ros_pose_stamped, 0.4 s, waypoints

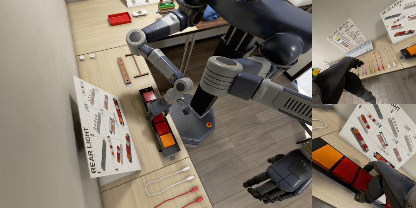R 451 28 46, 0 0 -100, 96 -29 0, 76, tips 15 3 124, 24 94 125, 7 94 125, -10 43 56, -22 42 50. L 401 439 299, 0 0 -100, -100 0 0, 96, tips 15 12 123, 21 -106 124, 4 -106 125, -13 -107 122, -28 -104 102. Base. Camera 693 272 792, -33 -36 -87, -79 61 4
right_pose: {position: {x: 0.4507, y: 0.0282, z: 0.0457}, orientation: {x: -0.803, y: -0.597, z: -0.001, w: 0.001}}
right_gripper: {position: 0.0758}
right_thumb: {thumb_x: 0.0147, thumb_y: 0.0029, thumb_z: 0.1244}
right_index: {index_x: 0.0240, index_y: 0.0937, index_z: 0.1254}
right_middle: {middle_x: 0.0066, middle_y: 0.0938, middle_z: 0.1254}
right_ring: {ring_x: -0.0104, ring_y: 0.0432, ring_z: 0.0557}
right_little: {little_x: -0.0222, little_y: 0.0420, little_z: 0.0505}
left_pose: {position: {x: 0.4010, y: 0.4386, z: 0.2987}, orientation: {x: 0.707, y: -0.707, z: -0.001, w: 0.000}}
left_gripper: {position: 0.0960}
left_thumb: {thumb_x: 0.0151, thumb_y: 0.0120, thumb_z: 0.1231}
left_index: {index_x: 0.0211, index_y: -0.1057, index_z: 0.1242}
left_middle: {middle_x: 0.0040, middle_y: -0.1062, middle_z: 0.1253}
left_ring: {ring_x: -0.0125, ring_y: -0.1069, ring_z: 0.1215}
left_little: {little_x: -0.0281, little_y: -0.1044, little_z: 0.1022}
base: {forward: 0.0000, left: 0.0000, turn_left: 0.000}

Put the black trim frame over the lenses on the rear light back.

right_pose: {position: {x: 0.4507, y: 0.0281, z: 0.0406}, orientation: {x: -0.802, y: -0.598, z: -0.002, w: 0.000}}
right_gripper: {position: 0.0611}
right_thumb: {thumb_x: 0.0164, thumb_y: 0.0351, thumb_z: 0.1209}
right_index: {index_x: 0.0229, index_y: 0.0764, index_z: 0.1260}
right_middle: {middle_x: 0.0064, middle_y: 0.0785, middle_z: 0.1240}
right_ring: {ring_x: -0.0098, ring_y: 0.0419, ring_z: 0.0561}
right_little: {little_x: -0.0214, little_y: 0.0411, little_z: 0.0509}
left_pose: {position: {x: 0.4010, y: 0.4390, z: 0.2985}, orientation: {x: 0.707, y: -0.707, z: -0.001, w: -0.001}}
base: {forward: 0.0005, left: 0.0004, turn_left: 0.000}
